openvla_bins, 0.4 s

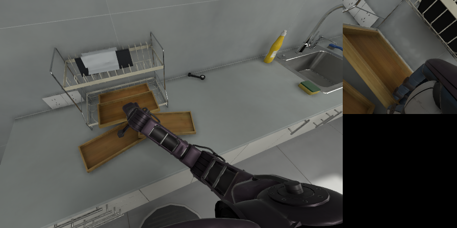R -184 11 663, -11 35 93, -54 -81 24, 2, tips 13 29 104, 18 44 106, 3 42 104, -10 40 102, -23 40 92. Base. Head -16 52. Camera 1439, 0 -61 -79

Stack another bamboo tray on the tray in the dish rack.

107 88 164 126 128 129 0 128 128 128 128 128 128 128 128 128 128 128 128 128 128 128 128 128 128 128 128
